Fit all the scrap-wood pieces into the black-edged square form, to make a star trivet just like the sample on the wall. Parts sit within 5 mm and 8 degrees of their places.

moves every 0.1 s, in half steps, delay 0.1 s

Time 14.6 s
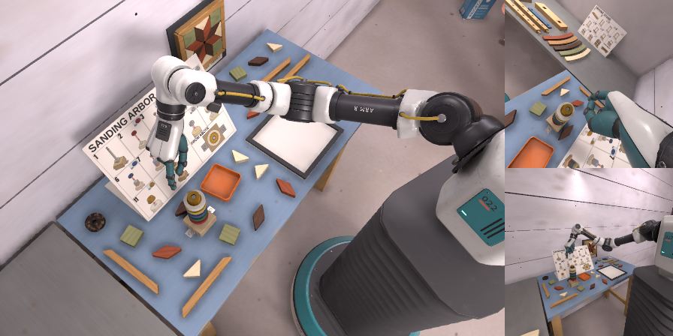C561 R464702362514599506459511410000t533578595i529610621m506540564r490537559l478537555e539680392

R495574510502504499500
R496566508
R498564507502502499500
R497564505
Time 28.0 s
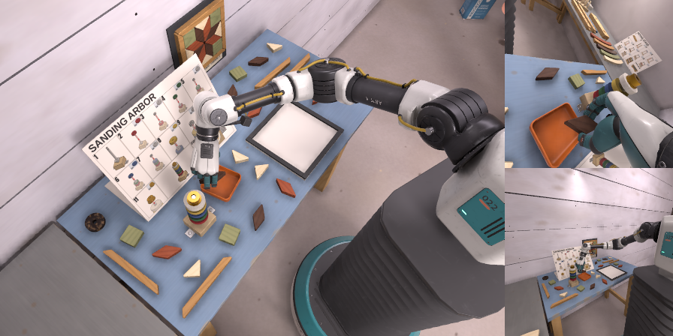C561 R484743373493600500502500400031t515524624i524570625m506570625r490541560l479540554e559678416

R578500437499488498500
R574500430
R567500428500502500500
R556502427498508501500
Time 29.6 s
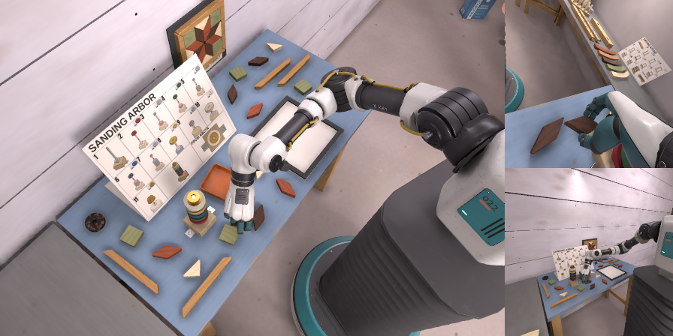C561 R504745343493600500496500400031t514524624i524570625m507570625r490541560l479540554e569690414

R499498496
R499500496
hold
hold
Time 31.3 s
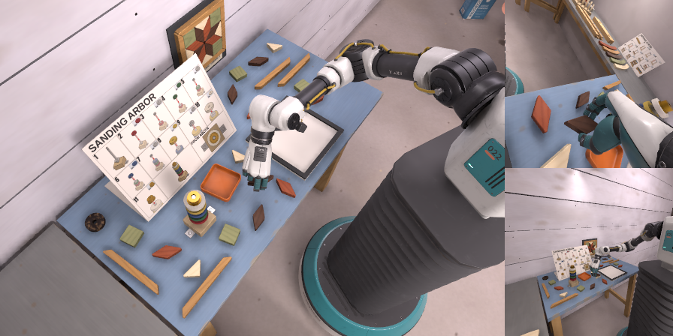C561 R518745380493600501490500401031t515524624i524570625m507570625r490541560l479540554e589691447

B462473487
B462473487
B463473487
B466475488
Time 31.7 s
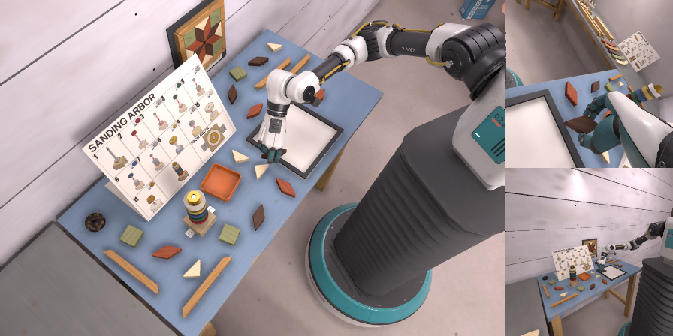C561 R529745404493600501486500401031t515524624i524570625m507570625r490541560l479540554e602691467

B467476489
B470478490
B474481491
B478484492
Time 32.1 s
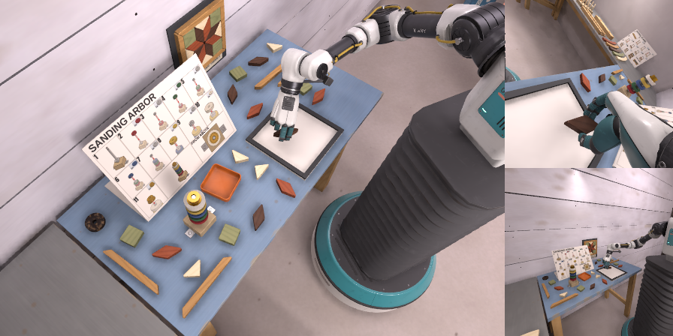C561 R539745422493600501483500402031t515524624i524570625m507570625r490541560l479540554e613691483

B481486493
Rt502505500 B485489495
B491493497
B495496498
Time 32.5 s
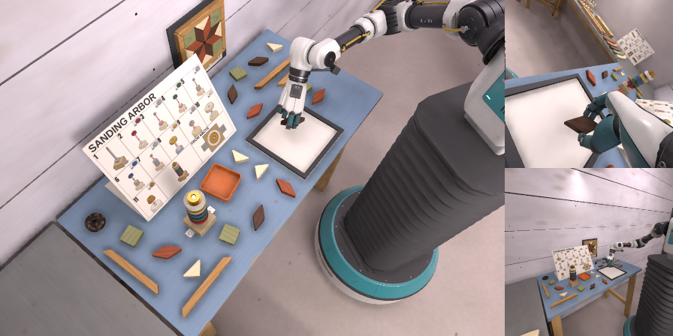C561 R543745431493600501481500402032t516523625i524570625m507570625r490541560l479540554e619691491

hold
Rt499506499
hold
hold
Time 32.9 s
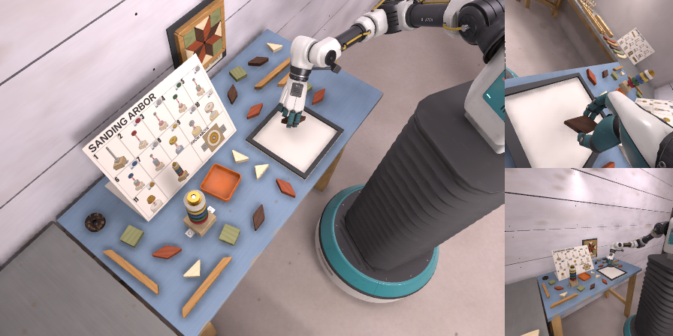C561 R543745431493600501481500402031t515524625i524570625m507570625r490541560l479540554e619691491

hold
R499496498500504500500
R496496495500510500500
R491498492500516500500
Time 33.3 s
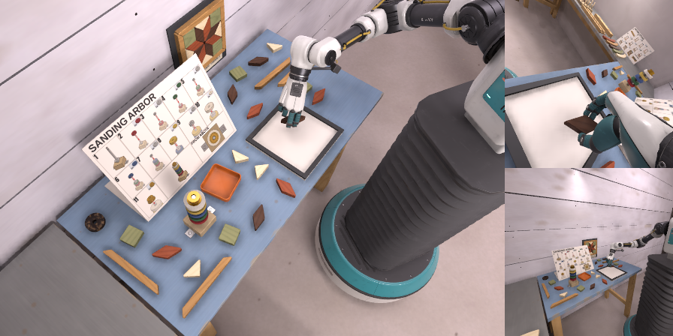C561 R543745431493600501478500402031t515524625i524570625m507570625r490541560l479540554e619691491

R489498491500520500500
R484496490500524500500
R482496491500530500500
R480500490500534500500
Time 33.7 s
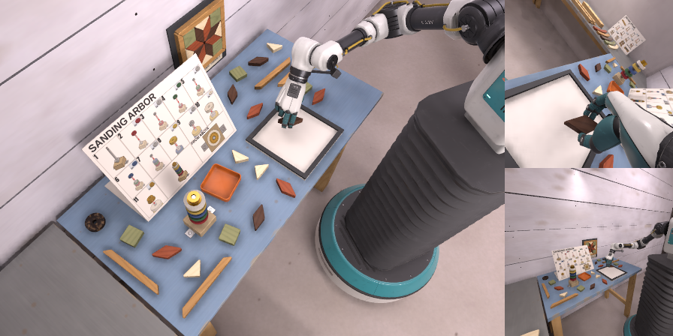C561 R540745430494600502462500407031t515524625i524570625m507570625r490541560l479540554e621695488

R480502490501536502500
R482508489501532502500
R486512490501526502500
R491516492502518499500
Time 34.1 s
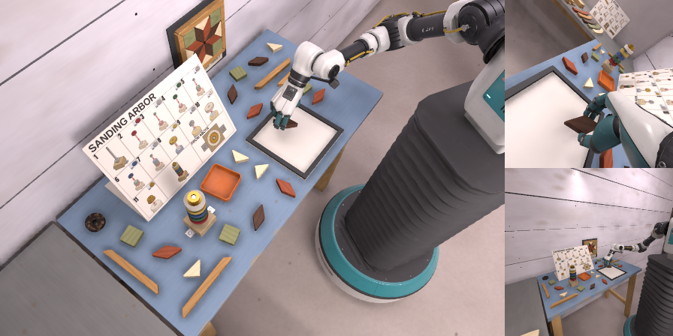C561 R536747428494600503443499418031t515524625i524570625m507570625r490541560l479540554e623703481

R494516496502510499500
R497510499
hold
hold
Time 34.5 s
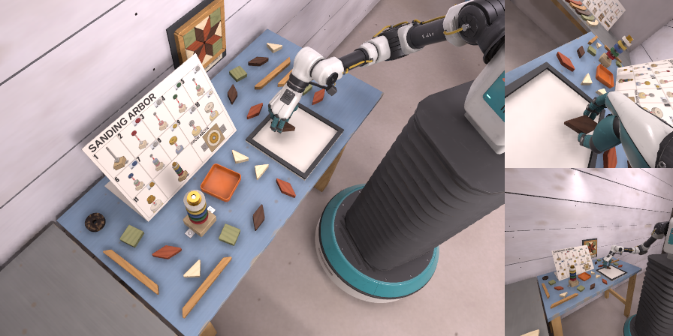C561 R535749428495600504439500421031t515524625i524570625m507570625r490541560l479540554e624707478

R501498497
hold
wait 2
R500510500500502500500
R500524500
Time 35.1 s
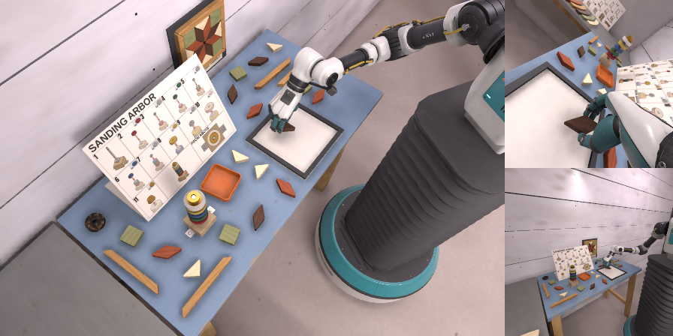C561 R535750428494600504439500421031t515524625i524570625m507570625r490541560l479540554e624707477

R502524499
R501516497
R501510497
R501508497
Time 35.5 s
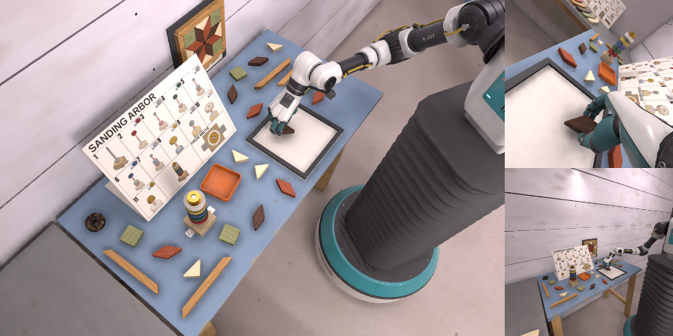C561 R535754428495600504439500421031t515524625i524570625m507570625r490541560l479540554e625709475

R499508498
R499508498t500504499i500498500m500498499
Rt500501500i500499500m500499500
R502500499t500499500i500501500m500501500
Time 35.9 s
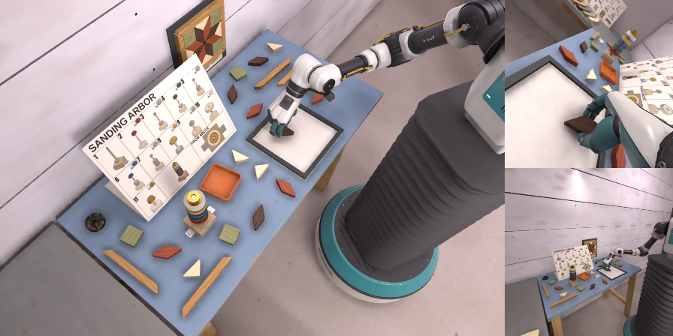C561 R535757428495600504439500421032t515523625i524570626m507570625r490541560l479540554e626710474

Rt500497500i500503500m500503500
Rt500496500i500505500m500505500
Rt500495500i500503500
Rt500498500m500501500r500500502l500499502
